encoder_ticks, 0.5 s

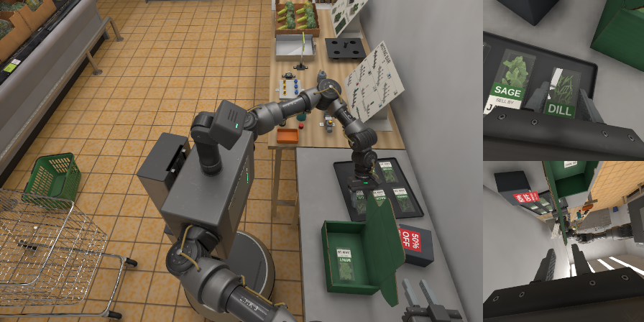R joints 105 23 -103 42 -65 83 32, 647 -154 1174, -21 92 -34, -98 -22 0, 32. L joints 92 48 -110 97 -41 10 -107, 581 248 873, 20 -49 -85, -92 -39 1, 55. Torso joints 707. Base. Camera 319 -451 1961, -22 57 -79, 96 29 -5
3244,2315,881,2530,1309,2990,2414,32,3094,2598,796,3147,1583,2160,833,55,707,0,0,2048

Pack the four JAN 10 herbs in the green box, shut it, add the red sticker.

3244,2315,881,2529,1309,2990,2414,32,3181,2620,846,3323,1503,2124,963,51,707,0,0,2048
